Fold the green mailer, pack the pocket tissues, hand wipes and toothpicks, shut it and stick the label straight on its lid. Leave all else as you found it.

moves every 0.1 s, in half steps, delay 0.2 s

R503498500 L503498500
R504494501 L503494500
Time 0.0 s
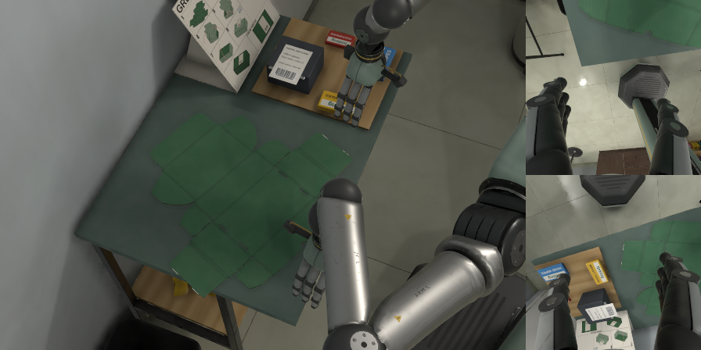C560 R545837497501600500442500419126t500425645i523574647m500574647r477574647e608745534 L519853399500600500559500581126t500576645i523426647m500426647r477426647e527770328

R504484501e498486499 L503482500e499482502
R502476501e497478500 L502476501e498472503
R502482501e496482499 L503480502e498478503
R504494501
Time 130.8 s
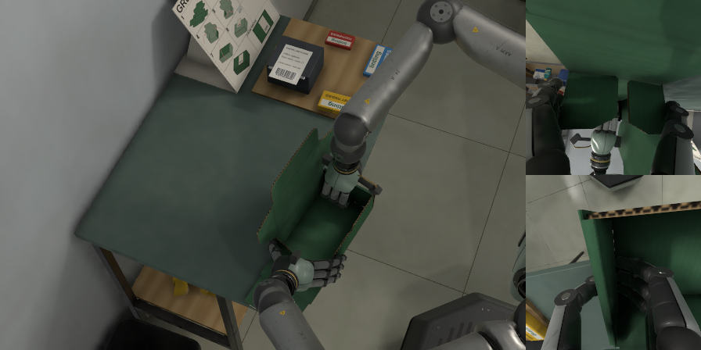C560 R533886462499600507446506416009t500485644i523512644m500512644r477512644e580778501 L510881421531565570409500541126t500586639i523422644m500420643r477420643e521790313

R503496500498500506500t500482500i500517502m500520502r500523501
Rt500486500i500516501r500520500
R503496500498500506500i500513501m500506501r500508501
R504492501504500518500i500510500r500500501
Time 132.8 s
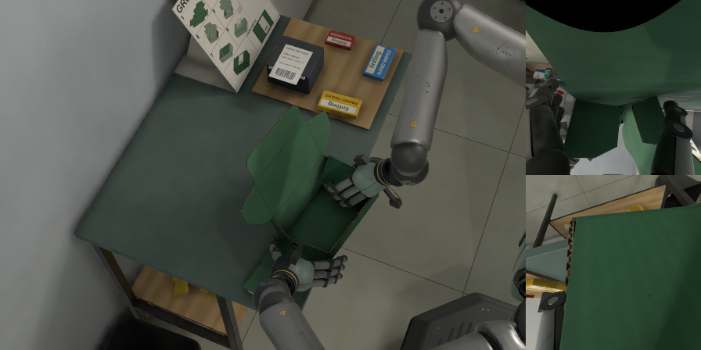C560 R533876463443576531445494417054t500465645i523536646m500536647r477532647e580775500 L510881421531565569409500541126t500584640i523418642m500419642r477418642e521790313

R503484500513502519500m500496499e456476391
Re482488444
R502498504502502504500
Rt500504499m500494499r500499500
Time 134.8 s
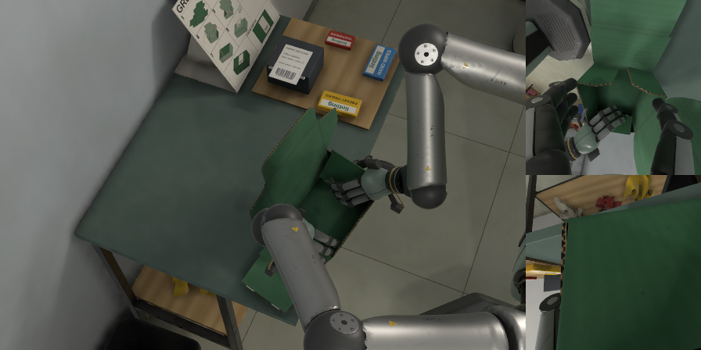C560 R534872464432561540445493416057t500463645i523537647m500537647r477533647e568769474 L509857423525591534419500559111t500569645i523442647m500439647r477439647e520762330

L521494535476500519500t500490500i500511500m500511500r500512500
L519506531481500516500t500491499i500512500m500511500r500512500
L517516527483500513500t500491499i500512500m500511500r500512500
L515518526483500513500t500490499i500512500m500512500r500512500
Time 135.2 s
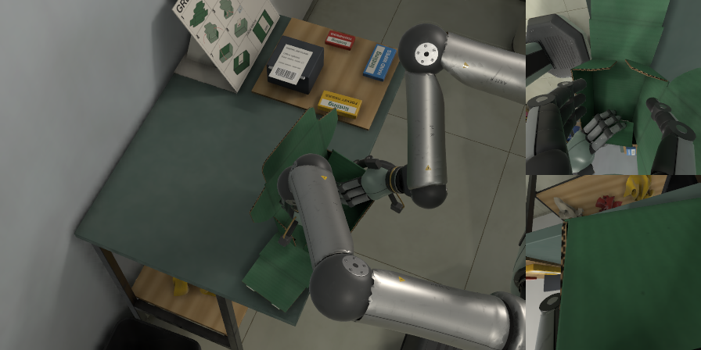C560 R534872464431561540445493416057t500463645i523537647m500537647r477533647e568769474 L514856430511598515419500559088t500558646i523455647m500453647r477453647e523754349

L514514518488502509500t500490500i500512500m500512500r500512500
Lt500489500i500512500m500512500r500512500
L503498500499500502500t500489500i500511500m500512500r500512500
Lt500489500i500505500m500507500r500505500
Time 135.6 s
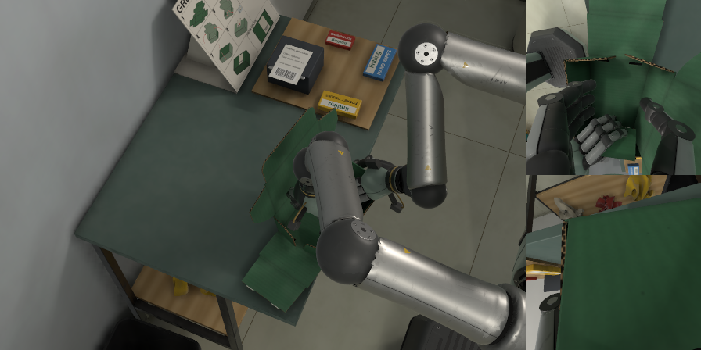C560 R534872464432561540445493416057t500463645i523537647m500537647r477533647e568770474 L516859435504600505420500560064t500548645i523469647m500466647r477467647e526754363

L501498498t500489500i500504500m500505500r500505500
Lt500488500m500504500r500504500
Lt500488500
Lt500497500i500502500m500501500r500501500
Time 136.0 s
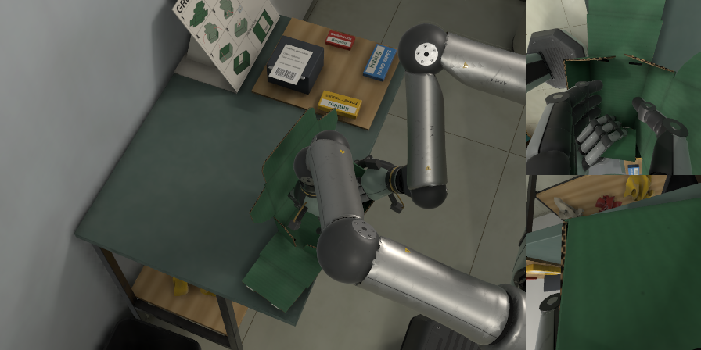C560 R534872464431561540446493416057t500463645i523537647m500537647r477533647e568769474 L516859435504600505420500560043t500536645i523477647m500475647r477475647e526754364

Lt500494498i500504499m500505499r500505499
L503500500t500499500i500500499m500501500r500501500
L506514509495500504500t500495500i500499500
L509532522490500507500r500498500
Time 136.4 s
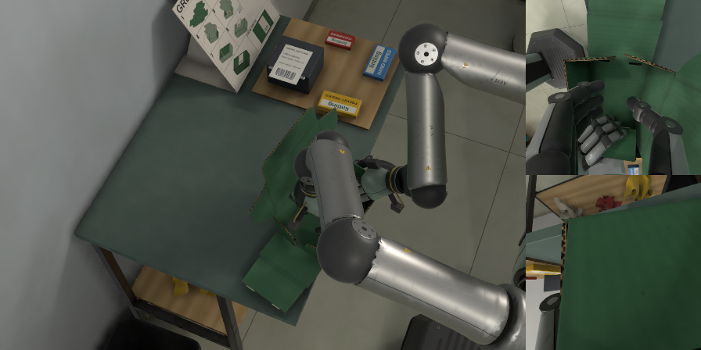C560 R534872464431561540445493416057t500463645i523537647m500537647r477533647e568769474 L516859435504600505420500560031t500528644i523479646m500479646r477479646e526754364

L509546522492500507500t500499500i500500501r500499500
L506554512t500493498i500504499m500503499r500503499
L502552504t500498500i500499500m500499500r500499500
L502548501i500499500r500499500
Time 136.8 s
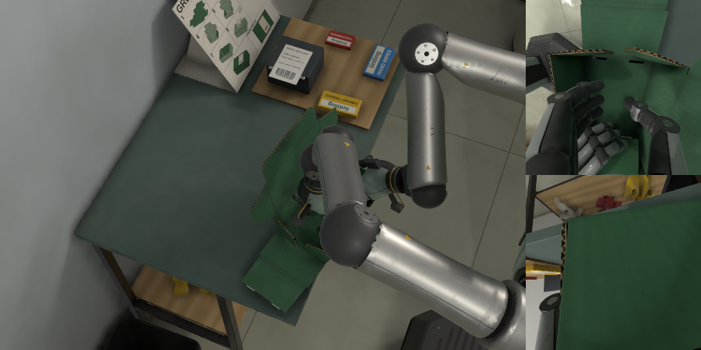C560 R534872464432561540445493416057t500463645i523537647m500537647r477533647e568769474 L518867439500600500420500560029t500525645i523478647m500479647r477478646e527757372

L501538498t500501501e500524517
L503528500
L502522501
L500522500
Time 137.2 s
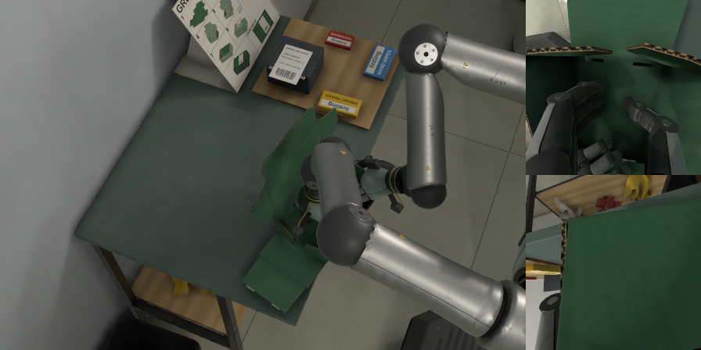C560 R534872464432561540446493416057t500463645i523537647m500537647r477533647e568769474 L517877439500600500420500560027t500523645i523478647m500478647r477478646e527764375

Rt500505499m500494499r500499500 L500524500
Rt500507499i500498500m500492499r500498500 L501524498
Rt500510499i500497500m500488499r500497500 L501524498r500500501
Rt500513498i500496500m500487498r500496499 L500528497e497532508
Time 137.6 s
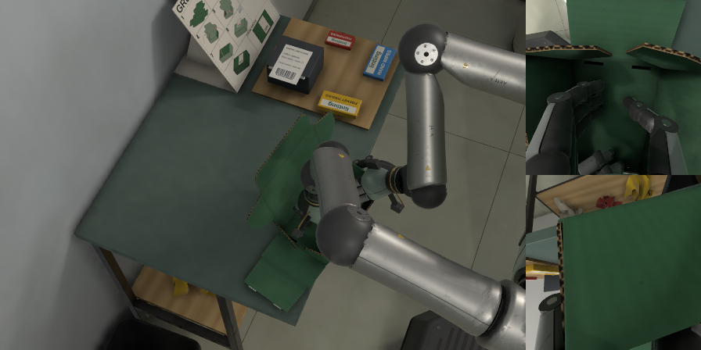C560 R534873464432561540445493417061t500461645i523537647m500540647r477533647e568770474 L517882440501600501420500560027t500524645i523478647m500478647r477478645e526767376

Rt500516497i500496499m500486498r500496499 L500524497
Rt500517497 Lr500499503
hold
Lt500501501
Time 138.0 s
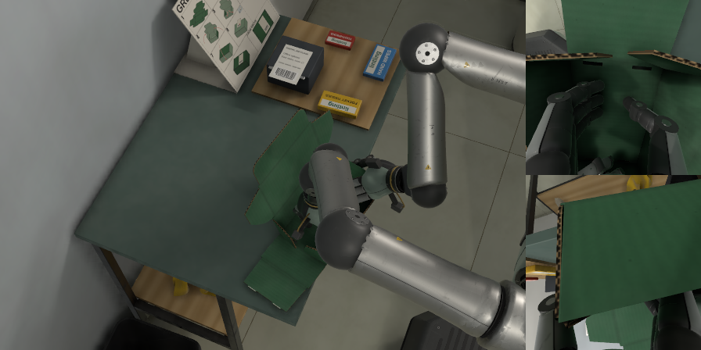C560 R534873464432561540445493417063t500460646i523533646m500540648r477529646e568770474 L517884440501600501420500560027t500523645i523478647m500478647r477478645e525770376

R500494493500498500500t500513498m500489498 Lr500500504
R499494492t500505499m500496499 L500518497501500496500
R497494490500500500500t500499500m500501500r500501500e498486486 L498516496504498488500
R497494490500502500500i500501500e497482478 L497516498506498485500t500502501r500499503
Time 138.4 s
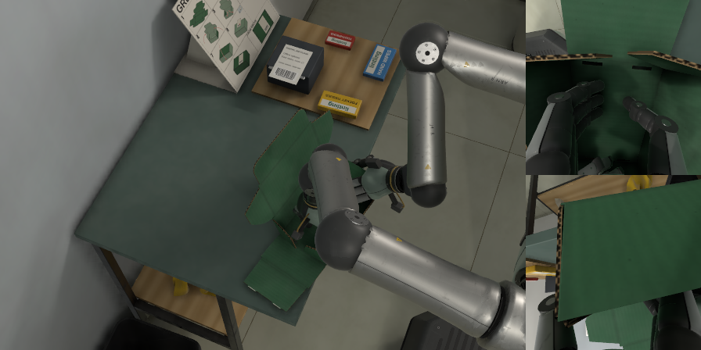C560 R534873464432561540445493417063t500460646i523532646m500540648r477528646e568770475 L517884440502600502420501560027t500523645i523478647m500478647r477478646e525770376

R497494490t500501500i500502500r500502500e498484476 L498512496506500485500r500500501
R498496493500502500500t500502500i500502500m500499500r500502500e498486479 L501508496506500489500r500501499
R498498496t500501500i500504500m500502500r500504500e498486479 Lt500505501r500501498
R498498496500502500500t500497500i500509501m500506500r500509501e498488479 Lt500505502
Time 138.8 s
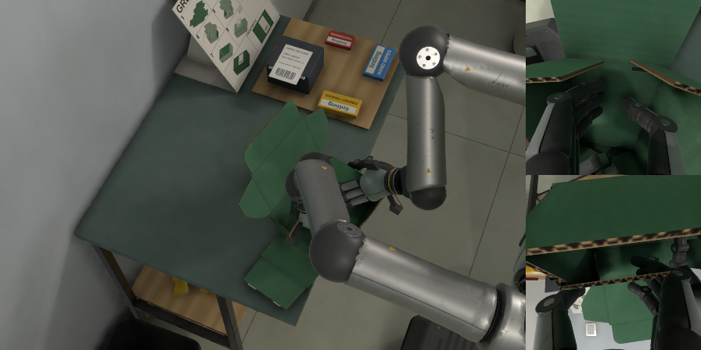C560 R533873463432561541444493417069t500455646i523533646m500542648r477529646e568767471 L516885440513599507420506559025t500521644i523478646m500478647r477477649e523773372

R498498496500502500500t500493500i500513501m500509500r500515501e499490482 L504508498498500499500t500506502
R496500495500502500500t500489499i500513501m500510499r500517501e498494489
R498500496499502502500t500490499i500509500m500506499 Lt500506502
R502496501493502502500m500502499 Lt500507502i500499501
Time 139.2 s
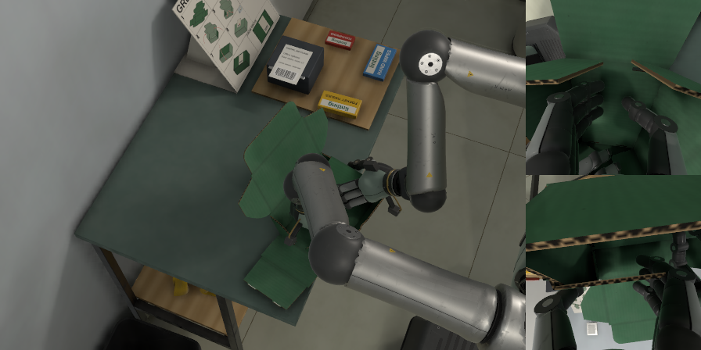C560 R533873463433561542443493418080t500451646i523543647m500548648r477540647e567765466 L516885440513599507420506559026t500522644i523479646m500478647r477478647e523773371

R503494502484500505500t500496499m500499500
R504490505474498508500t500500499m500498500e529488586 Li500498501
R507490508467498511500t500504500i500501500e548494627 Lt500507502
R508490509465498514500e571510657 Lt500508502
